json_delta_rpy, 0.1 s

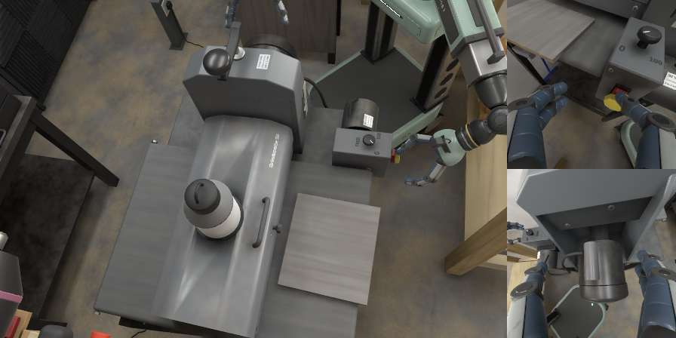R 517 57 1143, 36 49 -80, 70 -71 -12, 126, tips 0 -75 146, 12 74 147, -12 74 147. L 391 524 902, 69 -32 -64, -38 -92 6, 69, tips 0 44 146, 12 -43 147, -12 -43 147. Camera 827 771 1926, -9 -42 -90, -83 53 -17

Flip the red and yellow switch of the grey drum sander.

{"left": {"position": {"x": -1.7, "y": 1.3, "z": -1.4}}}
